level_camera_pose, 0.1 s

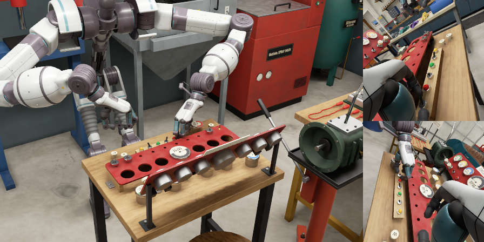R -215 826 1305, 0 100 0, 100 0 5, 15, tips 24 33 133, 26 83 136, 9 54 93. L 30 961 1473, -5 99 -11, 44 12 89, 15, tips 24 -33 133, 26 -83 135, 8 -54 93. Base. Camera 1806, 1 51 86, 100 -3 0
R446706576500600500600500505015t500500500i500500500m500500500 L507740618495599489544512589015t500500500i500500500m500500500 B500500500

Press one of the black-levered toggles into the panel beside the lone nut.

Rt500500499i500499499m500501500 L507742618496599489544512589015m500500501
